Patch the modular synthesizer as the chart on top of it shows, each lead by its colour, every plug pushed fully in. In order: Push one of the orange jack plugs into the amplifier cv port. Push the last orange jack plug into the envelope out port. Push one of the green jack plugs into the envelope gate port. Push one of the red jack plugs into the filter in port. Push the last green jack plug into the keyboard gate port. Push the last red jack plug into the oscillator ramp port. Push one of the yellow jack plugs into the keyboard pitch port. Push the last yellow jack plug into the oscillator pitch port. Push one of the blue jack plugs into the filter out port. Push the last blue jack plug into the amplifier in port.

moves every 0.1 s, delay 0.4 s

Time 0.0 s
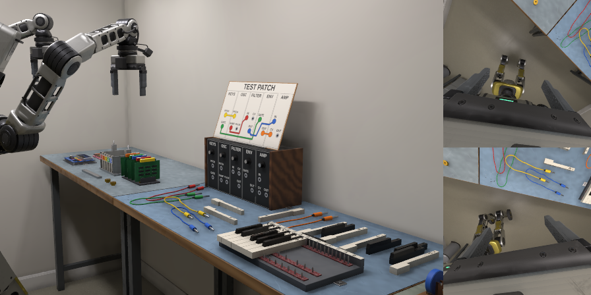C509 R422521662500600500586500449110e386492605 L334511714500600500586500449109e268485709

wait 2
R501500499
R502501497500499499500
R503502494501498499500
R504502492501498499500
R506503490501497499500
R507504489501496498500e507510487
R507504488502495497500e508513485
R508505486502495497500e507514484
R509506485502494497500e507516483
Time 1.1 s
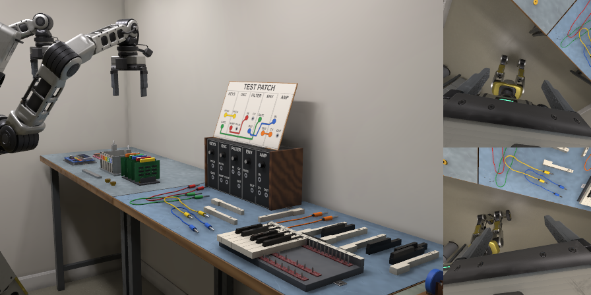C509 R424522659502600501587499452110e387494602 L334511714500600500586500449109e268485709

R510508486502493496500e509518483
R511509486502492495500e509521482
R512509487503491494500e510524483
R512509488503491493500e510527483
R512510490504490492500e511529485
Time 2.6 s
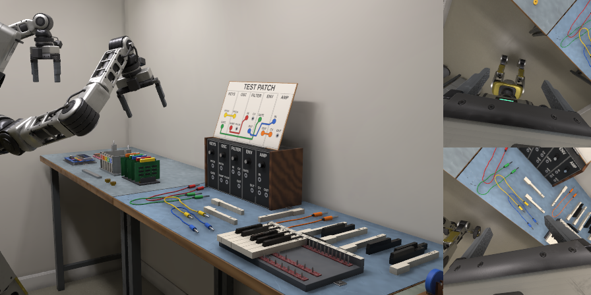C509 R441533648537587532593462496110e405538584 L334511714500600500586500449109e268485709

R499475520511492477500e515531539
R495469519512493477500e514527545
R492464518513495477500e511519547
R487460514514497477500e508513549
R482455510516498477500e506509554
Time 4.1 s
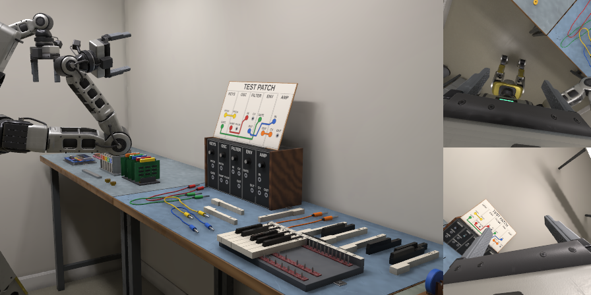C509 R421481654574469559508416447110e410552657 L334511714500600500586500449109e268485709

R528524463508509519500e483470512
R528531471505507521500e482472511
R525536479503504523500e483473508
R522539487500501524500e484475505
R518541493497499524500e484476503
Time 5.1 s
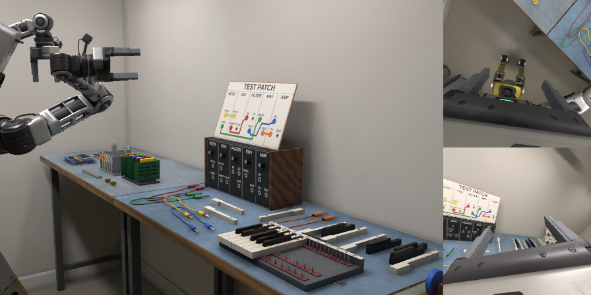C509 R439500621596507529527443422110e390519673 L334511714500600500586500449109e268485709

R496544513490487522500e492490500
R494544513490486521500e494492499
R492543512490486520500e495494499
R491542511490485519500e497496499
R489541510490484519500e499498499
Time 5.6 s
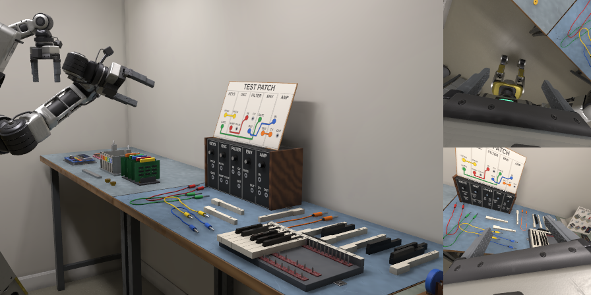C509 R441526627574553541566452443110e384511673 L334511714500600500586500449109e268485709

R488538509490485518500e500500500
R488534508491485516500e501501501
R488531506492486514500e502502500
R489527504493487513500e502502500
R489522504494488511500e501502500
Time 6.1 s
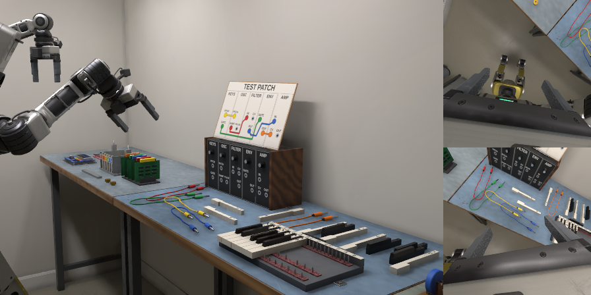C509 R435548633538581545592472473110e382510672 L334511714500600500586500449109e268485709

R490518503495489509500e501501500
R492515502496491507500e501501500
R493512501497493506500e501501500
R495509501498494505500e501501500
R496506501498496504500e501501500
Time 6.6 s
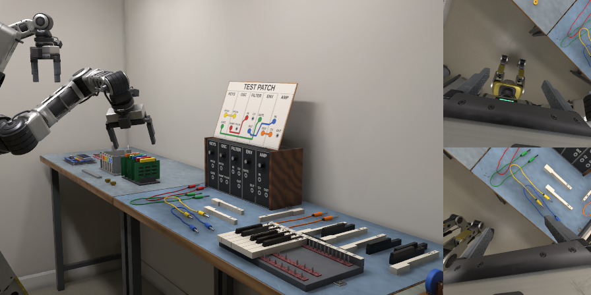C509 R430561635510591540599490497110e383510672 L334511714500600500586500449109e268485709

R498503500499497502500
R499501500
R500500500500500500500
hold
hold
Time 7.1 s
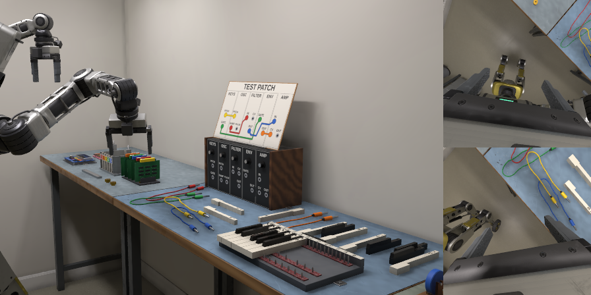C509 R427566635497594535600500510110e384511672 L334511714500600500586500449109e268485709

B502500502
B508500511
R500500501 B519500524
R500500503 B531501539
B541502551
R500500503 L500501503 B549503561
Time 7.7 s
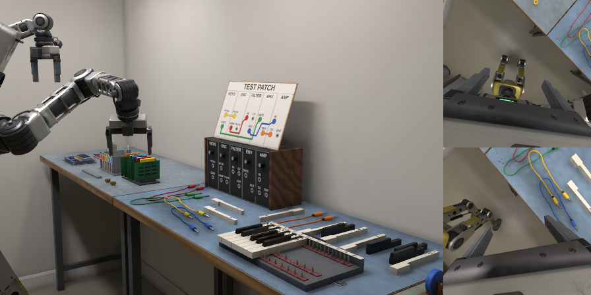C509 R428566640496593535599500512110e384511675 L334511716500600501587500451109e268485710

R500500502 B555503568
L499500501 B558504573
B558504574
B557504573
B553504568
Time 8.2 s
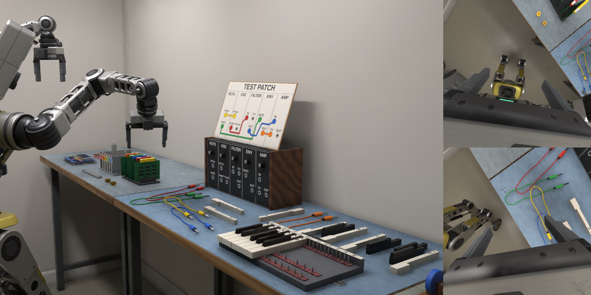C509 R435566686489593534595500530110e385511713 L328511743500600500595500468109e265485725

B547503560
B539502550
B530501538
R501500497 B519500524
B507500510
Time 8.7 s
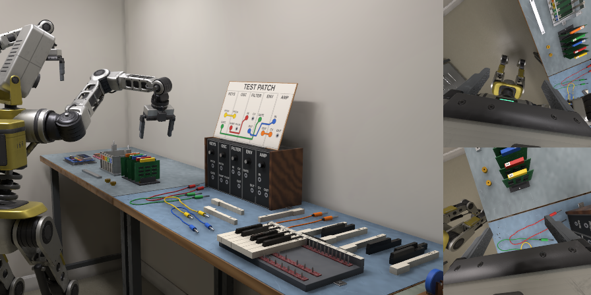C509 R430566750481594529584500554110e375511763 L312511778500600500600500493109e255485743

L502499498 B498500507
B491500516
L499500499 B486500530
B482499542
R499499500 B478499552
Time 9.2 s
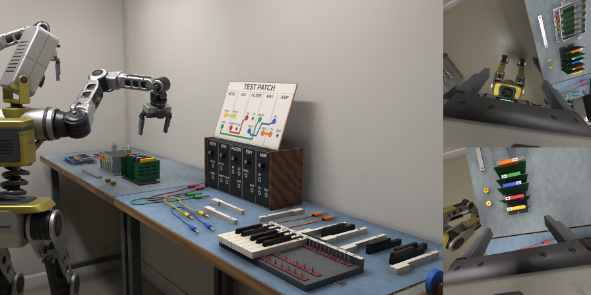C509 R425566768478594528579500561110e369511777 L305511786500600500600500502109e252485747

B474498561
R499500500 B470498568
B468498574
R500500500 B467498577
L499500500 B466497577
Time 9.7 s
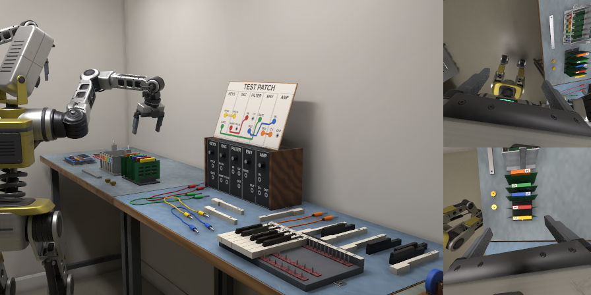C509 R411566778473594523566500575110e356511776 L290511772500600500598500521109e246485727

B467497576
B468498573
B471498568
B474499560
L501500501 B478499551
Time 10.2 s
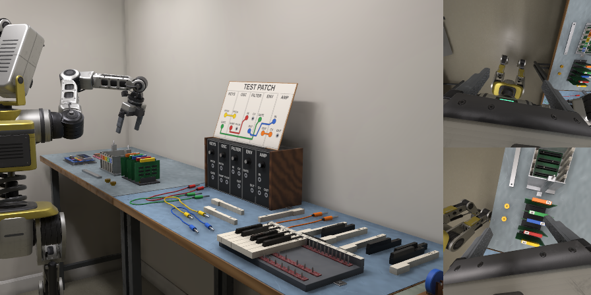C509 R390566786468594516545500589110e336511769 L274511750500600500589500545109e243485691

B482499540
R501500500 B488499529
B493500517
R501500500 L501501502 B496500505
B492500495
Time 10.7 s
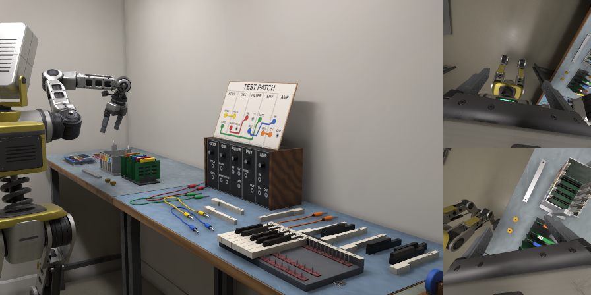C509 R371566789466594508524500597110e322511761 L266511727500600500577500564109e248485665

B481500489
B469501484
B458501478
B450501473
R501500500 B443502470
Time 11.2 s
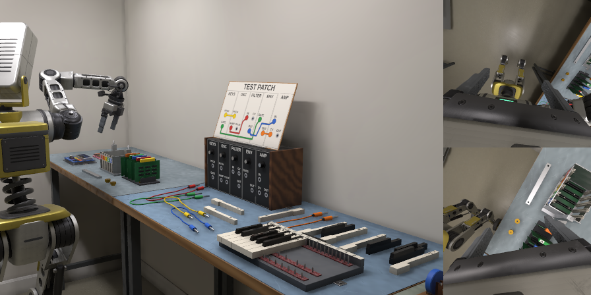C509 R375566784466594508524500597110e325511757 L270511724500600500577500564109e252485660

B438502467
B434502465
R501500499 B433502464
B435502465
B438502467
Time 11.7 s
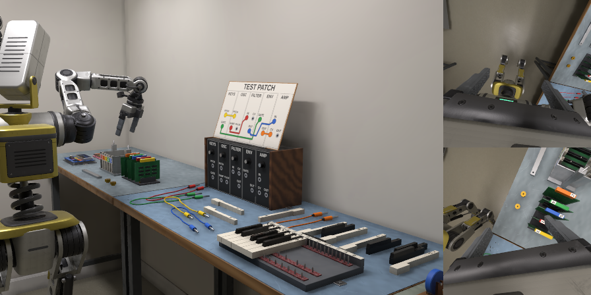C509 R403566758467594512533500594110e351511734 L293511707500600500583500556109e269485645

L499500501 B443502469
B450502473
R499500501 B459501478
B468500483
R498500502 B479500488
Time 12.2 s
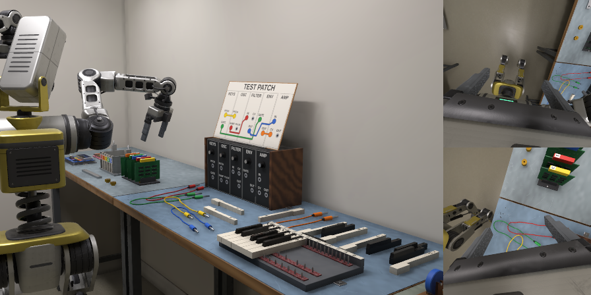C509 R438566715468593517546500589110e382511702 L322511681500600500590500544109e289485625

L499500501 B491500494
hold
L498501502
hold
hold
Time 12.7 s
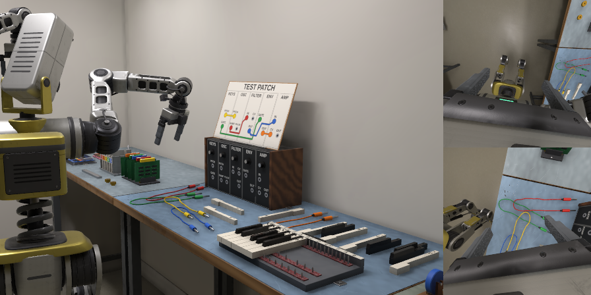C509 R448566700469593518550500586110e393511687 L331511671500600501592500540109e296485615

hold
hold
R504501498500502500460e504497499
R509503495500504500460e509492497
R516505491501507501460e517484493
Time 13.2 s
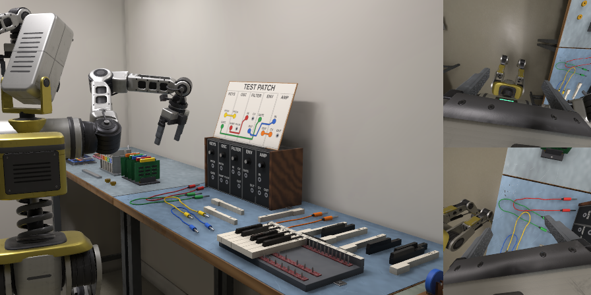C509 R448566701469594518550500586110e393511687 L330511671500600500592500540109e296485615

R523507488501510501460e525480490
R532510484501514502462e533487494
R539512480502518502500e539496499
R545513477502520502500
R548514476502521502500
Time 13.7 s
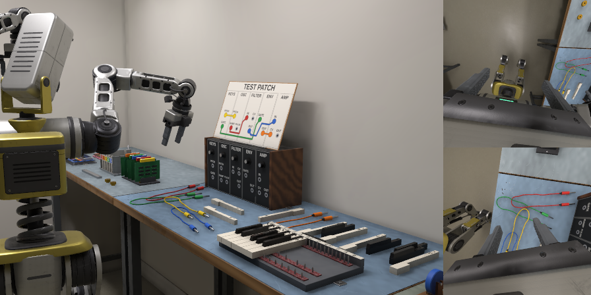C509 R456569696470593523561500579027e400505685 L330511671500600500592500540109e296484615

R549515475503522502500
R549515475503522501500
R550514475503522500500
R550514475503522500500
R550515474503522501500
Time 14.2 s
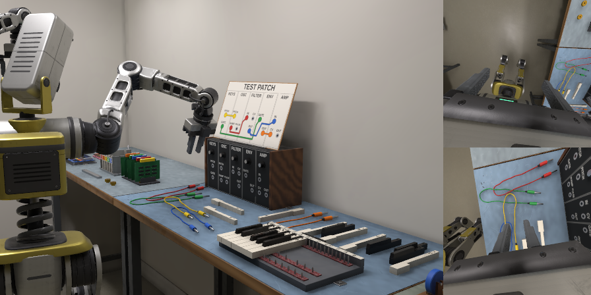C509 R481576684478590537586500551027e425505684 L330511671500600500592500540109e296485615

R550515474503522501500
R551514475503522500500
R552514476503522499500
R552514477504522499500
R553513479504522499500
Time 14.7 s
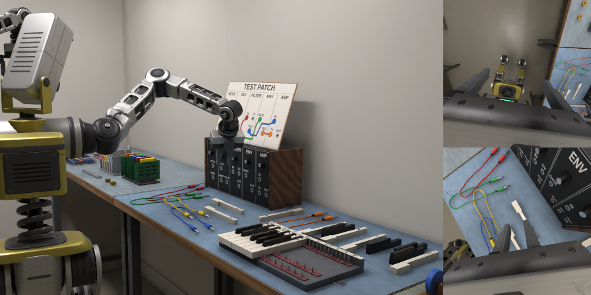C509 R509584671493588548599501512027e449512676 L331511671500600500592500540109e296485615

R555513481504522498500
R556513483504522498500
R557513486504522498500
R557514488504522497500
R556515491504523496500
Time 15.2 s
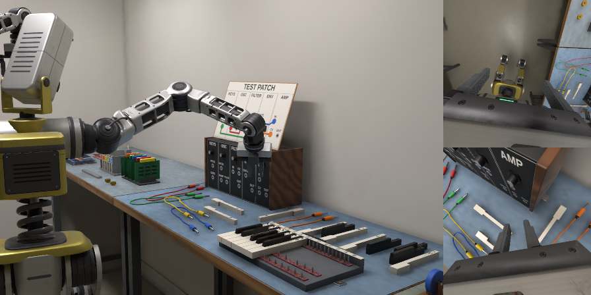C509 R535591660513585552597500476027e467525666 L330511671500600500592500540109e296485615

R554516493504523496500
R549517496503522496500
R541518497503520496500
R531516499503517497500
R523513500502514498500
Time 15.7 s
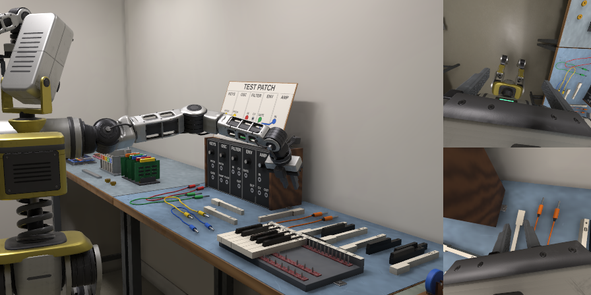C509 R567601654538580546577500436027e478545655 L330511671500600500592500540109e296485615

R514509501501509498500
R507506501500506498500
hold
hold
hold
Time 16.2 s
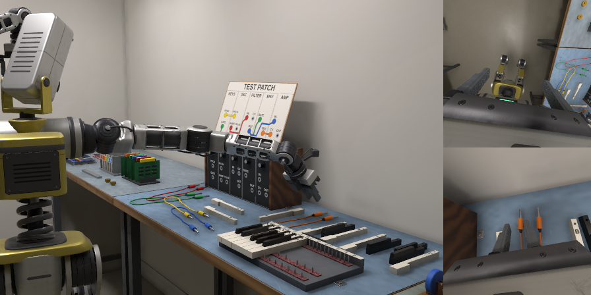C509 R579609654552577538558500419027e481557647 L330511671500600500592500540109e296485615

hold
R501505501500501500500
R502511501500503500500
R503518501500505501500
R503522503500506501500
R502522502500505501500
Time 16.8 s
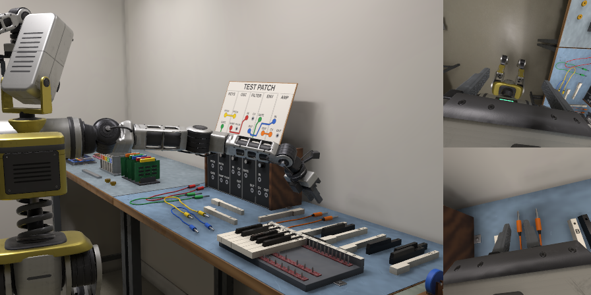C509 R580610654553577536557500418027e481557648 L330511671500600500592500540109e296485615

R502518501500504501500
R501511500
R500506500
hold
hold
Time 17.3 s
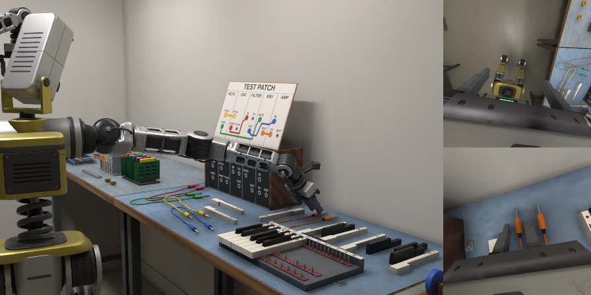C509 R581620655555578531549501413027e481562645 L330511671500600500592500540109e296485615

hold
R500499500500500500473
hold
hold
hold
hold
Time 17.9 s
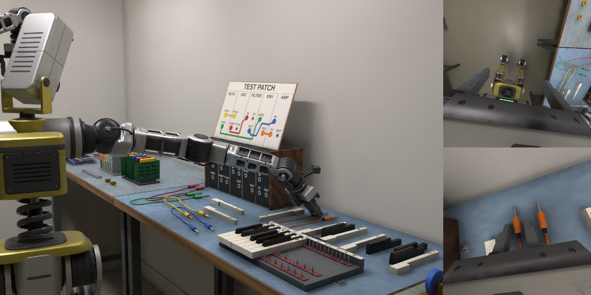C509 R581622655555578531548501413016e481563644 L330511671500600500592500540109e296485615

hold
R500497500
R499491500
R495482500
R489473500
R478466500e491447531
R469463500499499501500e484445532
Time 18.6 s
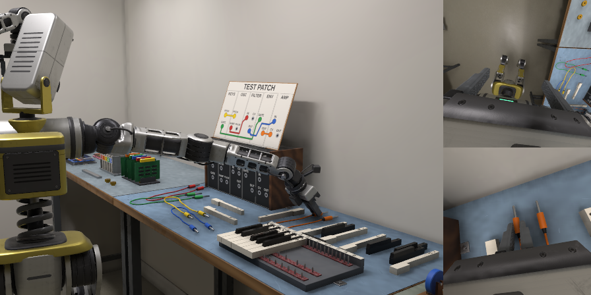C509 R581619655555578531548501413012e481562646 L331511671500600500592500540109e296485615

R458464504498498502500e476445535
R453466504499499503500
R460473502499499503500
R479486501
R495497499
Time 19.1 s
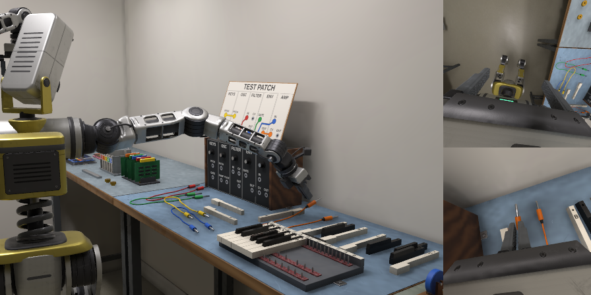C509 R565601655554578531549500413000e474536661 L330511671500600500592500540109e296485615

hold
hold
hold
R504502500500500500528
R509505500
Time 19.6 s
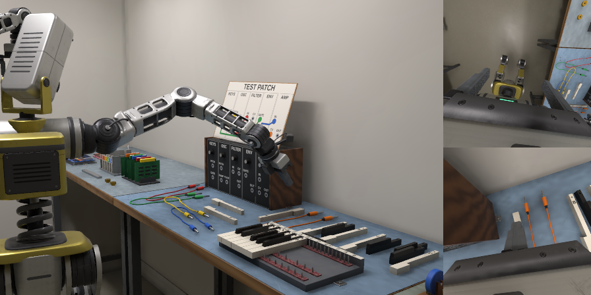C509 R557596655552580531550501413000e467526666 L331511671500600500592500540109e296485615

R517509500500501499500
R523513500500502498500
R526517500501502498500
R527520500501502498500
R524520501501501498500
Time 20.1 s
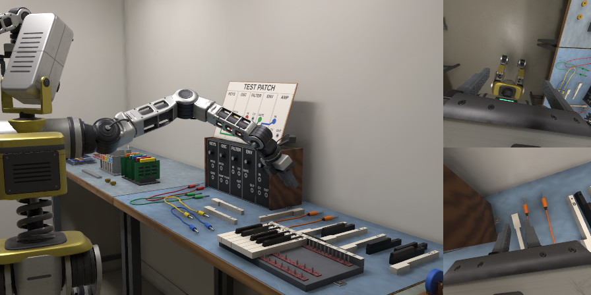C509 R563599655553579530549500413028e470530665 L330511671500600500592500540109e296485615

R519517502501501498500
R511511502
R505507501500501499500
R502503500
hold
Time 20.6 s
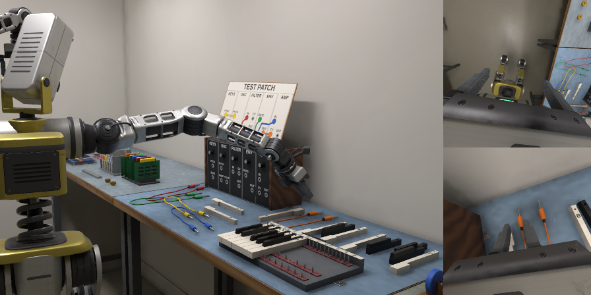C509 R575608656556577530547500412028e477544657 L331511671500600500592500540109e296485615

hold
hold
R501505501
R503511501
R504518502
R505522503
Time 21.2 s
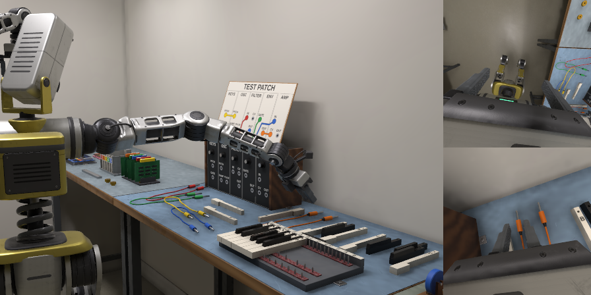C509 R576610656557577530547500412028e478546656 L330511671500600500592500540109e296485615

R505522502500500499500
R503518501
R501512501
R500506500
hold
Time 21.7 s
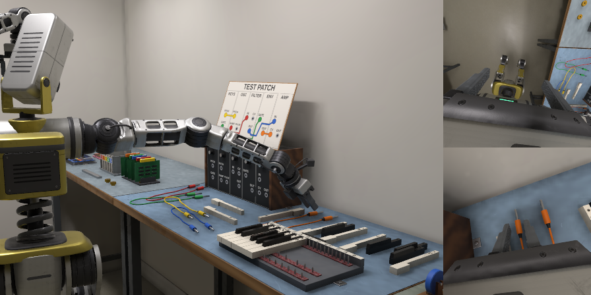C509 R578619657557577530547500412028e479552652 L330511671500600500592500540109e296485615

R500501500
R500500500500500500472
R500500500
hold
hold
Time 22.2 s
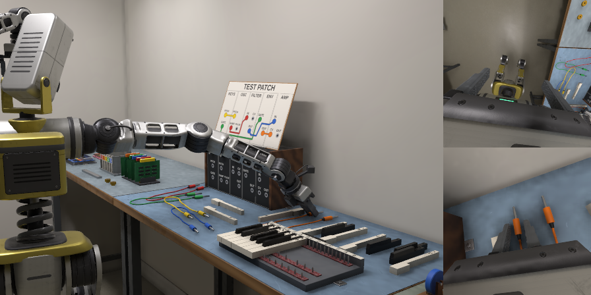C509 R578622657557576530547500412028e480555651 L330511671500600500592500540109e296485615

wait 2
R500497500
R499492500
R494483500
R489476499
R481468499500499501500
R473464498
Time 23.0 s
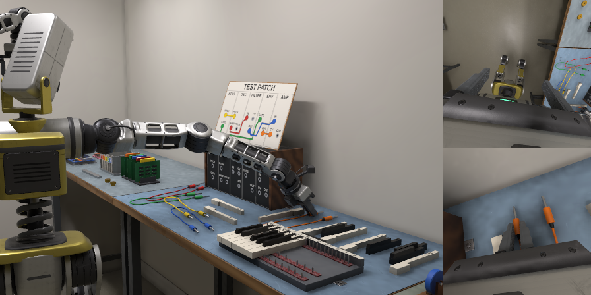C509 R578621657557576530547500412012e480554652 L331511671500600500592500540109e296485615

R464462498499499502500
R457464499499498502500e475452521
R454467499499498502500e471454518
R452470500499499503500
R451477503499499503500
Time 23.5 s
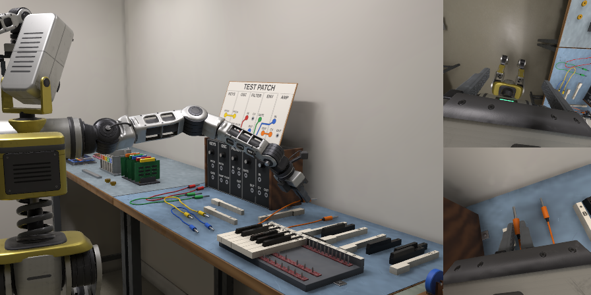C509 R566604656556577530548500412012e472534663 L331511671500600500592500540109e296485615

R451485508499498502500
R453498513499498501500
R456510519500498501500
R462522525500498500500
R469530529501498499500e487499510
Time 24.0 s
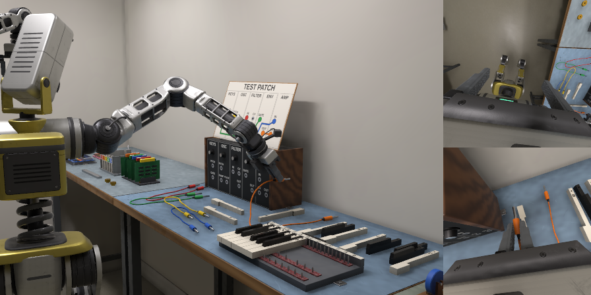C509 R543590657553579530549500413012e455514672 L330511671500600500592500540109e296485615

R478534531501498499500e495506509
R487533530501497498500e500512509
R495528525501498498500
R500521519502498498500
R503513512
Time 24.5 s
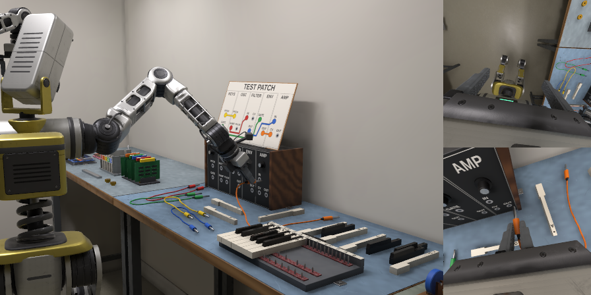C509 R522601670553578533553500415012e445511679 L330511671500600500592500540109e296484615

R504507507
hold
hold
hold
R502499501
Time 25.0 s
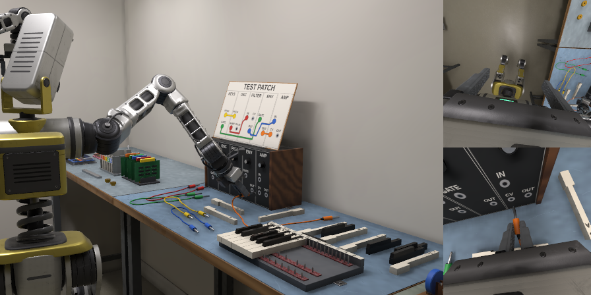C509 R521611679554576536555500417012e447517681 L330511671500600500592500540109e296485615

R504500502
R506500504500499500500
R508500506
R510499506499500501500
R510500507
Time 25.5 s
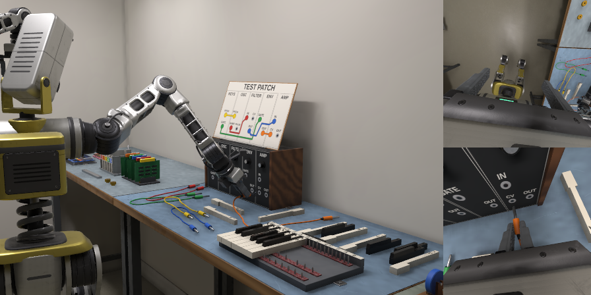C509 R522611680554576536555500417012e447517681 L330511671500600500592500540109e296485615

R512499509500500500500
R512499509501500499500
R511499509
R509499508502499498500
hold
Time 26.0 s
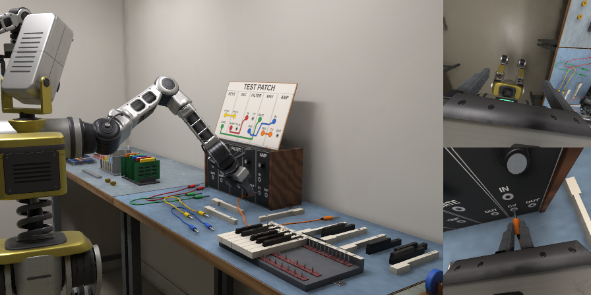C509 R527611684553577536556500417012e450518680 L330511671500600500592500540109e296485615

hold
R506498506501500499500
hold
hold
R507498508
